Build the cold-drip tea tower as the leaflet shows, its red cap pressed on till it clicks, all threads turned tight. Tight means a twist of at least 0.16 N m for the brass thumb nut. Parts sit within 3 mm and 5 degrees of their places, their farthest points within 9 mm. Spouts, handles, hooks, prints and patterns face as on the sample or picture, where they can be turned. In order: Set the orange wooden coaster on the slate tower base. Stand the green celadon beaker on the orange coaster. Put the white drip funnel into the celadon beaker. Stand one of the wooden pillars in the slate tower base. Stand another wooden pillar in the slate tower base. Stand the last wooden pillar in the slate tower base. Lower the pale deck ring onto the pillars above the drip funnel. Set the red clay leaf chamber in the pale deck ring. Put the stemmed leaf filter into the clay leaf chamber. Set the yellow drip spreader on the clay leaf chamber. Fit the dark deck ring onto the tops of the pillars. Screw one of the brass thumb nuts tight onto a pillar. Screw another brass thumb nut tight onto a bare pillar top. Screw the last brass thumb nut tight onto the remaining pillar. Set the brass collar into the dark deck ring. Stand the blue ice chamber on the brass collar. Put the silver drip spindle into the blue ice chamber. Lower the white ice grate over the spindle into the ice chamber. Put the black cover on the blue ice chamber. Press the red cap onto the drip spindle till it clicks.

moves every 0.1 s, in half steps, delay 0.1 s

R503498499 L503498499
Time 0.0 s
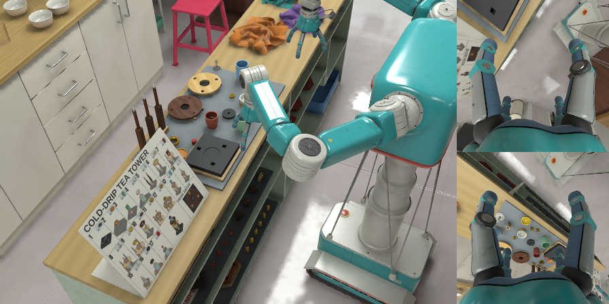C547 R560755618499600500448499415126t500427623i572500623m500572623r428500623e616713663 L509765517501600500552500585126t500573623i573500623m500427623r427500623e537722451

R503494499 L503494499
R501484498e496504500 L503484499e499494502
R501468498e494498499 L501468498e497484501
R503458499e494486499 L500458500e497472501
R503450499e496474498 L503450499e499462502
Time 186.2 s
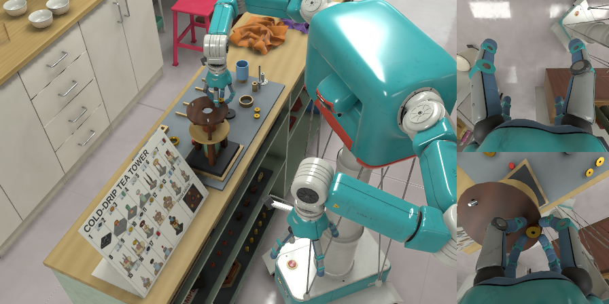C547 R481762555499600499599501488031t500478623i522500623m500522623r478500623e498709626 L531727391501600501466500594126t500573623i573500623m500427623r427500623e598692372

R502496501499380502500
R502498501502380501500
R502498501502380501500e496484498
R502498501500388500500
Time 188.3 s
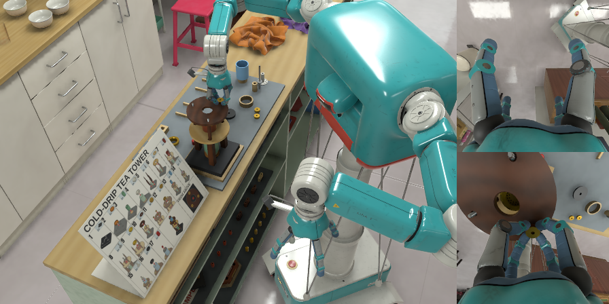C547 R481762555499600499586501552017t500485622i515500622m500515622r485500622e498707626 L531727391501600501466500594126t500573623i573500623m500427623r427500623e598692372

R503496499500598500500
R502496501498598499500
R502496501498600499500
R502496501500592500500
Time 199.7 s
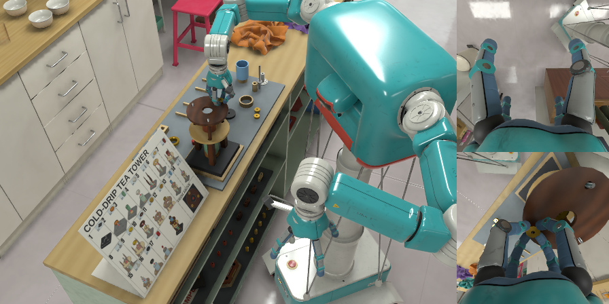C547 R482762556499600499411499546017t500485621i515500622m500515622r485500622e500717626 L531727391501600501466500594126t500573623i573500623m500427623r427500623e598692372

hold
hold
R502496501500534500500
R502496501500568500500
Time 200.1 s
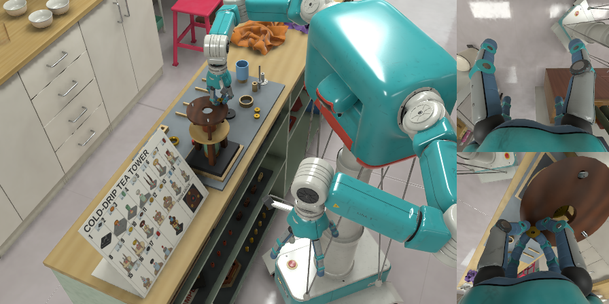C547 R481762555499600499417499557017t500485621i515500622m500515622r485500622e500718625 L531727391501600501466500594126t500573623i573500623m500427623r427500623e598692372

R502498501500580500500
R502496501499582502500
R502496501499582502500
R502498501498576499500
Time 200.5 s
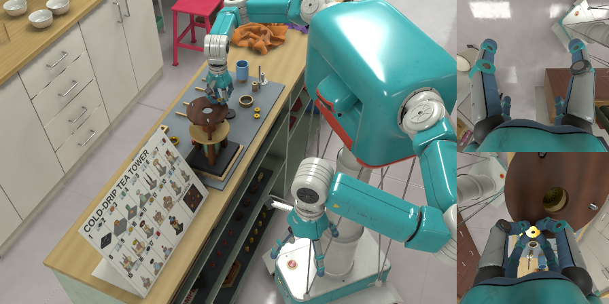C547 R481762556498600499463500593017t500485621i515500622m500515622r485500622e500720625 L531727391501600501466500594126t500573623i573500623m500427623r427500623e598692372

R502496501498550499500
hold
hold
hold
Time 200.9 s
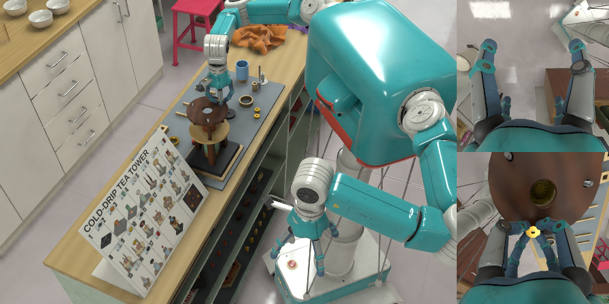C547 R481762556499600499492501600017t500485621i515500622m500515622r485500622e501722625 L531727391501600501466500594126t500573623i573500623m500427623r427500623e598692372

R502496501500492500500t500511494i483500491m500484491r517500490
R502496501500478500500t500499500i499500500m500499500r501500500
R502496501502444501500t500499500i501500500m500501500r499500500
R502496501501408503500t500498500i502500500m500502500r498500500
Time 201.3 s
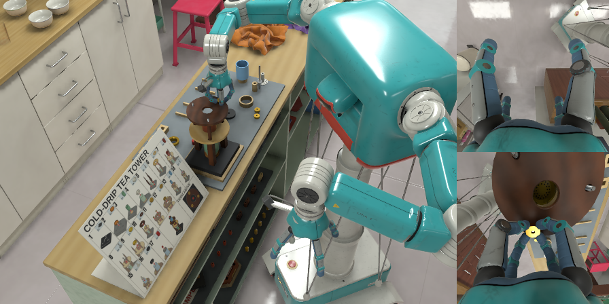C547 R481762556499600499480501598019t500484622i516500623m500516622r484500623e501721625 L531727391501600501466500594126t500573623i573500623m500427623r427500623e598692372

R502496501500392500500t500498499i502500499m500503499r498500499
R502496501500388500500
R500498500500388500500t500499500r499500500
R502498501500388500500i502500500m500501500r497500500
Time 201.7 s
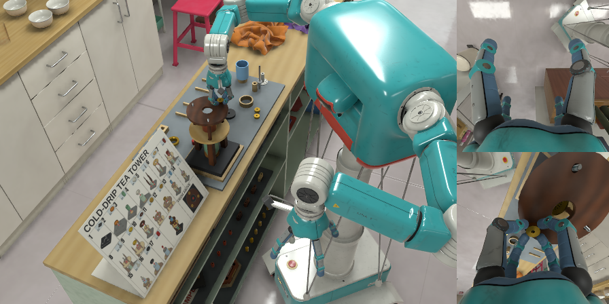C547 R481762556499600499411499546025t500481621i519500622m500519621r482500622e500718626 L531727391501600501466500594126t500573623i573500623m500427623r427500623e598692372

R502498501500388500500t500498501m500502501r497500501
R502496501500388500500i502500501r497500501
R502496501500388500500t500498501i502500501m500502501
R502498501500388500500t500498501i502500501m500502501r498500500
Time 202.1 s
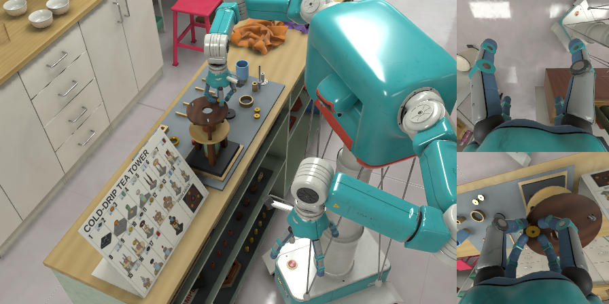C547 R482762556499600499403499476028t500480622i520500622m500521622r479500623e499716626 L531727391501600501466500594126t500573623i573500623m500427623r427500623e598692372

R500498500499388502500
R500498500499388502500r499500500
R502498501502388501500t500499500
R502496501502394501500
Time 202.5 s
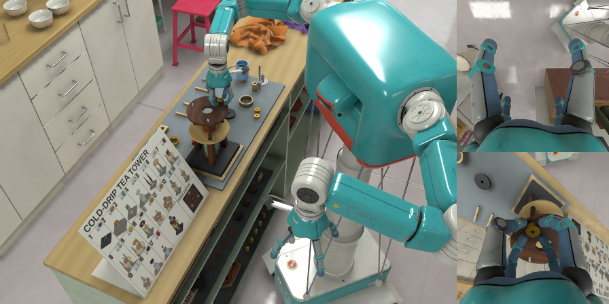C547 R481762556499600499451498413031t500478623i522500623m500522623r478500623e499713626 L531727391501600501466500594126t500573623i573500623m500427623r427500623e598692372

R502496501500434500500
R502498501500476500500
R502498501500496500500
hold
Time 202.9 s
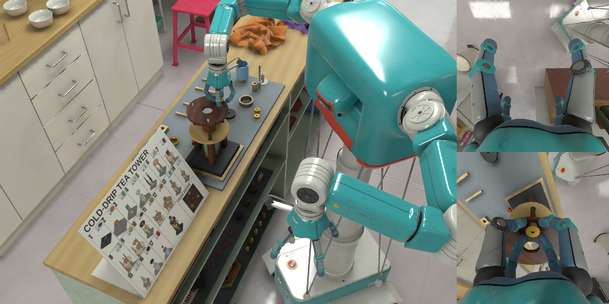C547 R482762556499600499489499401031t500478623i522500623m500522623r478500623e499712626 L531727391501600501466500594126t500573623i573500623m500427623r427500623e598692372

hold
Rt500504500i496500500m500496500r504500500
Rm500495500
Rt500504500i495500500r505500500
Rt500504500i495500500m500495500r505500500
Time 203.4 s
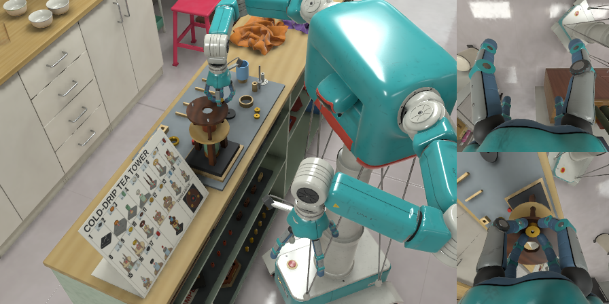C547 R482762556499600499489499401025t500481623i519500623m500519623r480500623e499712626 L531727391501600501466500594126t500573623i573500623m500427623r427500623e598692372

Rt500501500i499500500m500499500r501500500
Rt500507497i489500495m500489495r511500495
Rt500515492i478500487m500477487r522500487
Rt500520488i471500480m500471480r529500480
R500496500500506500500i473500481
R500496500500538500500r527500482
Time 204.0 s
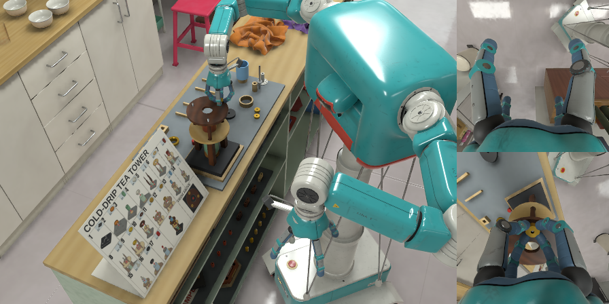C547 R482762556499600499489499401017t500485622i515500622m500515622r485500622e499712626 L531727391501600501466500594126t500573623i573500623m500427623r427500623e598692372

R502496501500574500500e500500500
R502498501500592500500t500519488i473500481r527500481
R503498499500594500500m500472480r528500481
R503496499500594500500
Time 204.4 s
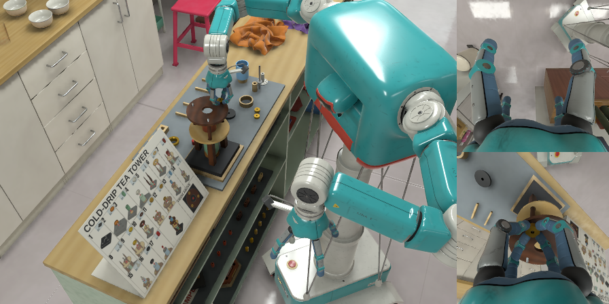C547 R481762556499600499440499420017t500485622i515500622m500515622r485500622e499713626 L531727391501600501466500594126t500573623i573500623m500427623r427500623e598692372

R502496501500590500500i472500480r528500480
R502496501500556500500
R502496501499522502500
hold
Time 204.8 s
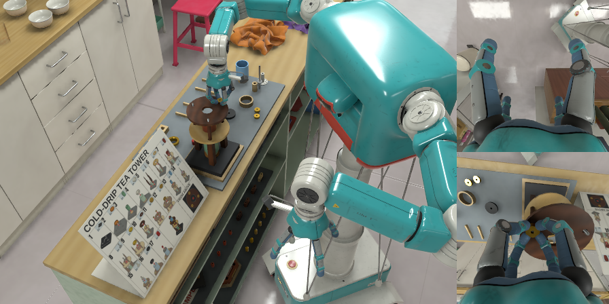C547 R481762555499600499408498460017t500485622i515500622m500515622r485500622e499714626 L531727391501600501466500594126t500573623i573500623m500427623r427500623e598692372

hold
R502496501500538500500t500520487m500471479r529500480
R502496501500576500500
R502496501498592499500
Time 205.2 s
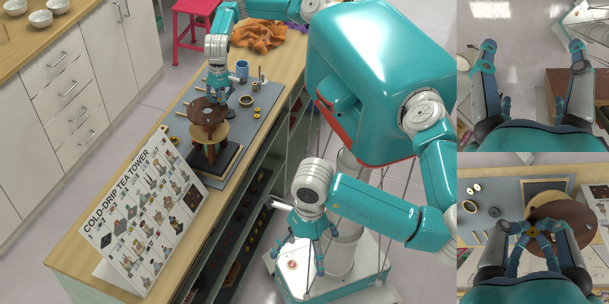C547 R482762555498600499403498478017t500485622i515500622m500515622r485500622e499715626 L531727391501600501466500594126t500573623i573500623m500427623r427500623e598692372

R502496501498594499500
R502496501500596500500i471500479
R502496501500588500500
R502496501500556500500
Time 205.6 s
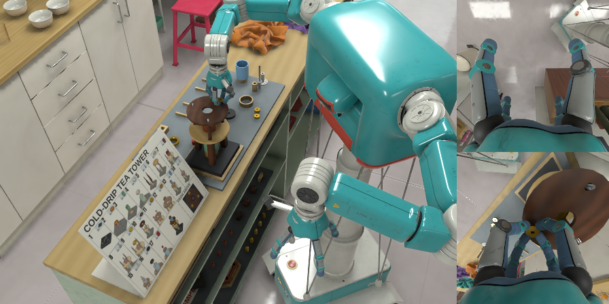C547 R481762556498600499411499545016t500485622i515500622m500515622r485500622e500717626 L531727391501600501466500594126t500573623i573500623m500427623r427500623e598692372

R502496501500522500500
hold
hold
R502496501500546500500
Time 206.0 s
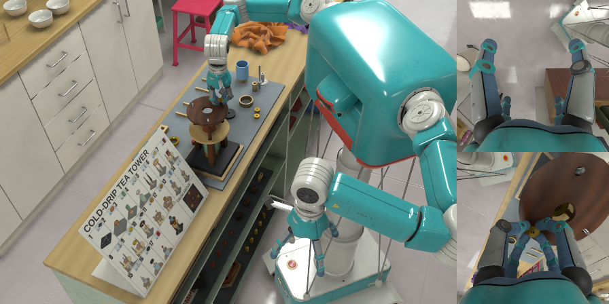C547 R481762556499600499420499559016t500485622i515500622m500515622r485500622e500718625 L531727391501600501466500594126t500573623i573500623m500427623r427500623e598692372

R502496501500594500500
R502496501500614500500e502512496
R503496499498608499500
R502496501500570500500
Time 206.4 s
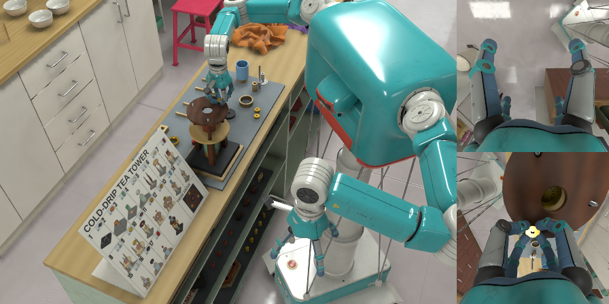C547 R481762555499600499471500596017t500485622i515500622m500515622r485500622e500720625 L531727391501600501466500594126t500573623i573500623m500427623r427500623e598692372

R502496501500528500500
hold
hold
R502496501500492500500t500516491i477500486m500476485r523500486
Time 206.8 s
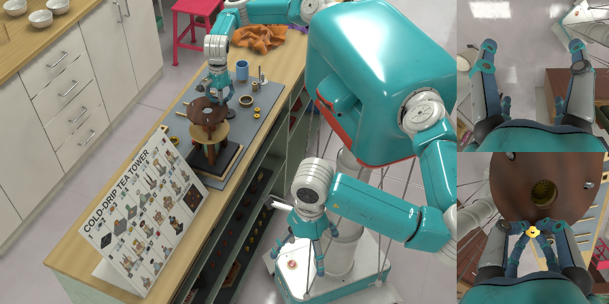C547 R482762555499600499491501600017t500485622i515500622m500515622r485500622e500721625 L531727391501600501466500594126t500573623i573500623m500427623r427500623e598692372

R500496500500480500500t500506497i492500496m500491496r508500496
R500496500500446500500t500499500i501500500m500501500r499500500
R502496501499410502500t500498500i502500500m500502500r498500500
R502496501499392502500t500497500i503500500m500503500r497500500
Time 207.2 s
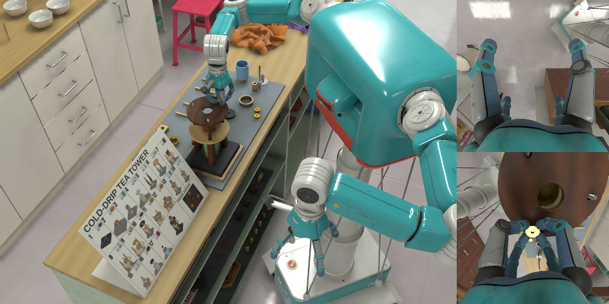C547 R481762555499600499463500593020t500483622i516500622m500517623r483500622e500720625 L531727391501600501466500594126t500573623i573500623m500427623r427500623e598692372

R502496501500388500500t500497500
R502496501500388500500
R502498501500388500500i503500500m500503500r498500500
R502498501502388501500t500499500
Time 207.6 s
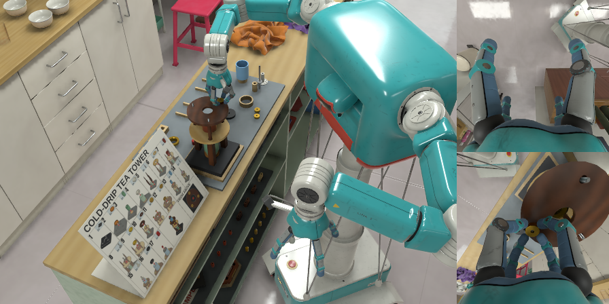C547 R481761555499600499407499537025t500480622i518500622m500519623r481500622e500717626 L531727391501600501466500594126t500573623i573500623m500427623r427500623e598692372

R500498500502388501500t500498501i503500501r498500501
R502498501500388500500m500502501r498500501
R502498501500388500500i502500501
R502496501500388500500t500499500
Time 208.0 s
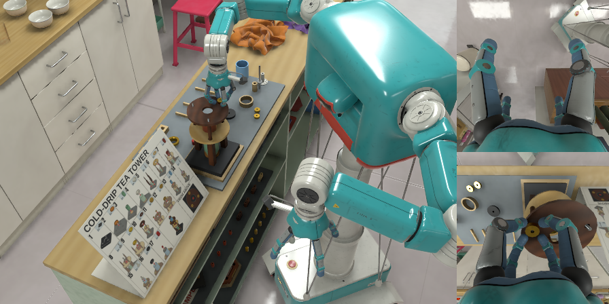C547 R481762555499600499415498448030t500478623i522500623m500522623r478500623e499714626 L531727391501600501466500594126t500573623i573500623m500427623r427500623e598692372

R502496501500388500500r499500500
R500498500500388500500
R500498500499396502500
R502498501499434502500
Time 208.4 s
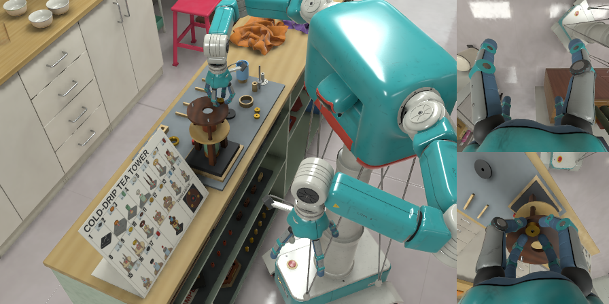C547 R481762555499600499470499405031t500478623i522500623m500522623r478500623e499713626 L531727391501600501466500594126t500573623i573500623m500427623r427500623e598692372

R502496501500474500500
hold
hold
R502498501t500504500i496500500m500495500r504500500
Ri495500500m500494500r505500500
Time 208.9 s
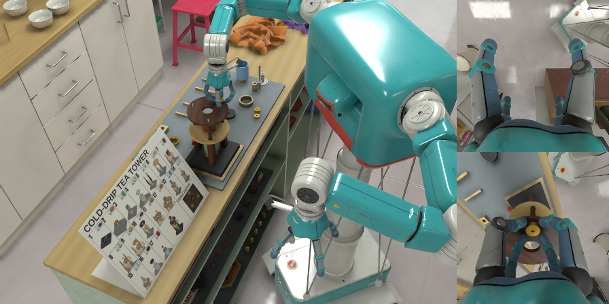C547 R481762555499600499490498401031t500478623i522500623m500522623r478500623e499712626 L531727391501600501466500594126t500573623i573500623m500427623r427500623e598692372

Rt500504500i495500500m500494500r505500500
Rt500504500i495500500m500495499r505500500
Rt500502499i496500498m500495498r504500498
Rt500510495i485500492m500485492r514500493
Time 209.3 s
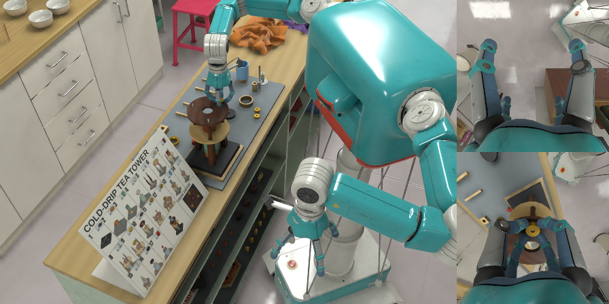C547 R482762555499600499489498401022t500482623i518500624m500517624r482500623e499712626 L531727391501600501466500594126t500573623i573500623m500427623r427500623e598692372

Rt500515492i477500486m500476486r522500487
Rt500515492
R502496501500508500500t500516491i477500486m500476485r522500486
R502498501500548500500t500518490i474500484m500474483r525500484
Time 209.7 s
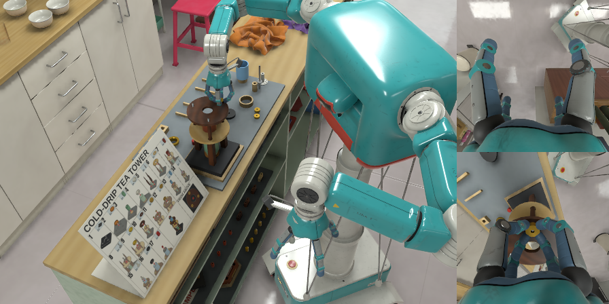C547 R481762555499600499489499401017t500484622i516500622m500514622r485500622e499712626 L531727391501600501466500594126t500573623i573500623m500427623r427500623e598692372

R502498501500586500500t500519488i472500481m500472480r527500482
R502498501500568500500t500514492i479500487m500479487r520500488
Rt500515491i477500486m500476485r522500487
Rt500517490i474500483m500473482r525500484
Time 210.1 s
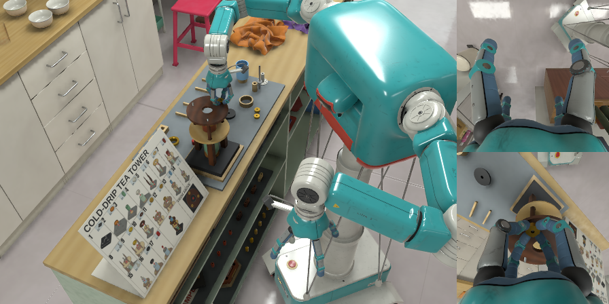C547 R482762555499600499449498414017t500484622i515500622m500514622r485500622e499713626 L531727391501600501466500594126t500573623i573500623m500427623r427500623e598692372

Rt500520488i471500480m500471479r528500481
R502498501500508500500
R502498501500544500500
R502498501500574500500r527500481e500500500
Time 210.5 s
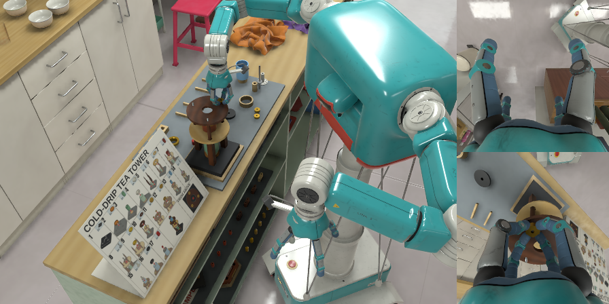C547 R482762555499600499444498417017t500484622i515500622m500514622r485500622e499713626 L531727391501600501466500594126t500573623i573500623m500427623r427500623e598692372

R502498501500558500500
hold
R502498501500508500500
hold
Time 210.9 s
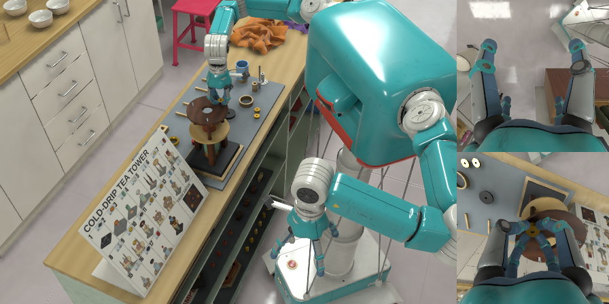C547 R482762555499600499421498438017t500484622i515500622m500514622r485500622e499713626 L531727391501600501466500594126t500573623i573500623m500427623r427500623e598692372

hold
Rt500515491i477500486m500477486r521500487
Rt500505497i492500496m500491496r508500496
R502496501t500499500i501500500m500501500r499500500
Rt500498500i502500500m500502500r498500500
Rt500497500i503500500m500503500r497500500
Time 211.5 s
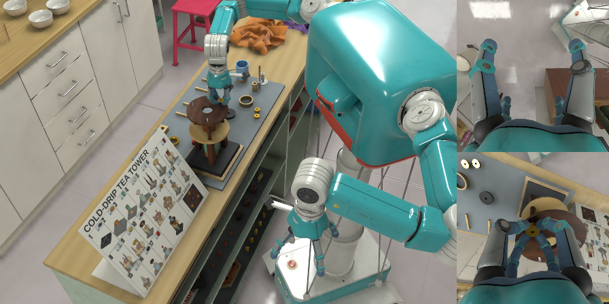C547 R482762555499600499421498439019t500483622i516500622m500515623r484500622e499713626 L531727391501600501466500594126t500573623i573500623m500427623r427500623e598692372

Rt500496500i504500500m500503500r497500500
Rt500495500i506500500m500507500r494500500
hold
Rt500498501r496500501
